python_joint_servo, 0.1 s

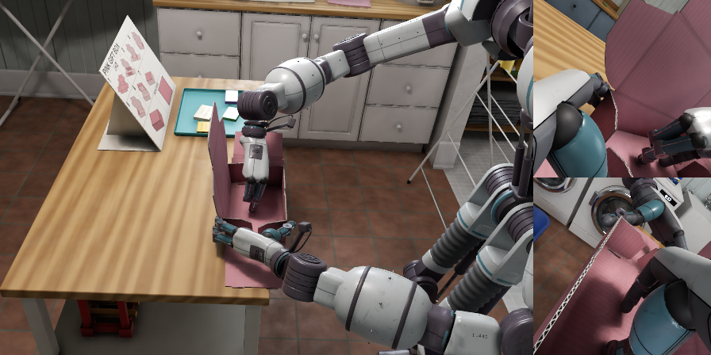R joints 57 37 -62 97 77 -60 -45, 619 -36 864, 9 0 -100, 3 100 1, 26, tips 22 26 153, 22 89 155, 9 54 93. L joints 19 37 -26 99 96 -32 17, 613 87 890, -6 -95 -31, -100 5 5, 119, tips 19 31 142, 30 -147 140, 6 -144 144. Torso joints 550. Base. Camera 647 1052 1772, -4 -79 -61, -100 1 6
right.servo_j([0.987, 0.650, -1.085, 1.694, 1.351, -1.046, -0.786])
right.gripper.move(0.026)
right.move_thumb(0.022, 0.026, 0.153)
right.move_index(0.022, 0.089, 0.155)
right.move_middle(0.009, 0.054, 0.093)
left.servo_j([0.339, 0.641, -0.460, 1.721, 1.684, -0.566, 0.295])
left.gripper.move(0.119)
left.move_thumb(0.019, 0.031, 0.142)
left.move_index(0.030, -0.147, 0.140)
left.move_middle(0.006, -0.144, 0.144)
torso.move(0.550)
base.move(0.000, 0.000, 0.000)

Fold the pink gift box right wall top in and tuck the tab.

right.servo_j([0.980, 0.646, -1.091, 1.679, 1.344, -1.038, -0.793])
right.gripper.move(0.033)
right.move_thumb(0.025, 0.021, 0.154)
right.move_index(0.021, 0.096, 0.156)
left.servo_j([0.348, 0.636, -0.465, 1.718, 1.675, -0.562, 0.301])
left.move_thumb(0.019, 0.024, 0.145)
left.move_index(0.030, -0.143, 0.142)
left.move_middle(0.006, -0.142, 0.145)
torso.move(0.549)
